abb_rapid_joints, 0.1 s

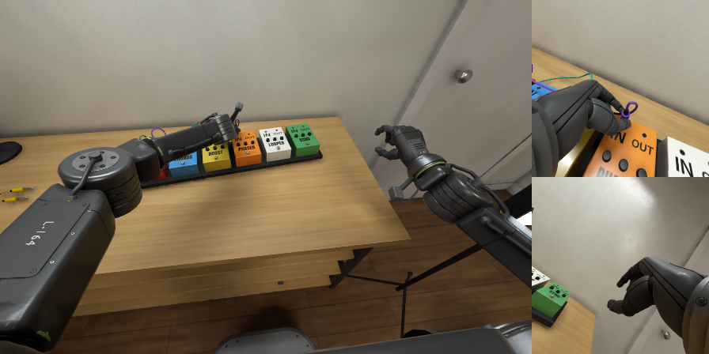R joints -24 63 17 133 -3 -27 66, 501 -332 225, 79 8 -61, 61 6 79, 15, tips 13 20 104, 13 59 105, 5 36 62, -8 34 55, -18 33 50. L joints 81 8 -100 50 36 -44 137, 763 29 102, 51 -53 -68, -68 -73 6, 4, tips 12 -26 104, 13 -49 105, 6 -37 56, -9 -34 50, -18 -34 46. Torso joints 691. Base. Head -6 49. Camera 130 -10 558, 65 -7 -76, -11 -99 0
T_ROB_R: MoveAbsJ [-24.0,62.6,17.4,132.7,-2.9,-27.2,66.1], vmax, fine, tool0;
T_ROB_R: g_MoveTo 15.4;
T_ROB_R: Set_thumb [12.8,19.6,104.2];
T_ROB_R: Set_index [12.9,59.1,105.2];
T_ROB_R: Set_middle [5.4,36.2,62.0];
T_ROB_R: Set_ring [-8.2,33.6,55.4];
T_ROB_R: Set_little [-17.9,32.8,50.1];
T_ROB_L: MoveAbsJ [80.5,8.5,-100.2,50.1,35.8,-43.9,137.4], vmax, fine, tool0;
T_ROB_L: g_MoveTo 3.8;
T_ROB_L: Set_thumb [11.8,-26.4,104.5];
T_ROB_L: Set_index [13.2,-48.8,105.4];
T_ROB_L: Set_middle [5.5,-36.8,55.8];
T_ROB_L: Set_ring [-8.7,-34.5,50.0];
T_ROB_L: Set_little [-18.0,-33.6,46.1];
Set_torso [690.5];
Set_base [0.0,0.0,0.0];
Set_head [-6.4,49.0];

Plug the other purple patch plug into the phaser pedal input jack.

T_ROB_R: MoveAbsJ [-24.2,62.6,17.6,132.9,-2.8,-27.3,66.1], vmax, fine, tool0;
T_ROB_R: g_MoveTo 15.3;
T_ROB_R: Set_index [12.8,58.9,105.1];
T_ROB_R: Set_middle [5.4,35.7,61.9];
T_ROB_R: Set_ring [-8.2,33.3,55.6];
T_ROB_R: Set_little [-17.7,32.8,50.2];
T_ROB_L: MoveAbsJ [81.5,9.2,-100.5,51.9,35.8,-44.6,136.1], vmax, fine, tool0;
T_ROB_L: g_MoveTo 11.4;
T_ROB_L: Set_thumb [12.6,-23.3,104.6];
T_ROB_L: Set_index [12.2,-57.3,105.4];
T_ROB_L: Set_middle [5.5,-36.9,61.8];
T_ROB_L: Set_ring [-8.7,-34.0,52.7];
T_ROB_L: Set_little [-17.8,-33.3,48.1];
Set_base [0.0,0.2,0.0];
Set_head [-6.5,48.9];
